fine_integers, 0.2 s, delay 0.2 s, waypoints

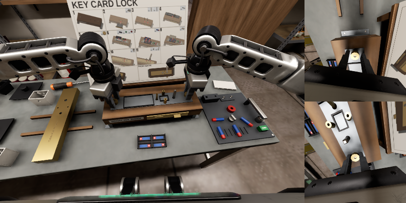R 426 -151 105, 0 0 -100, 100 -3 0, 24. L 397 137 104, 0 0 -100, 98 -21 0, 34. Base. Head -1 53. Camera 114 -2 468, 60 -1 -80, -2 -100 0
42558,-15116,10512,-22492,-21927,13,2362,39684,13669,10428,-24477,-19684,1,3364,0,0,0,-223,9221

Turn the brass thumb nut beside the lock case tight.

42604,-15107,10562,-22532,-21888,13,48,39693,13664,10443,-24478,-19673,7,3364,-11,-2,4,-229,9218
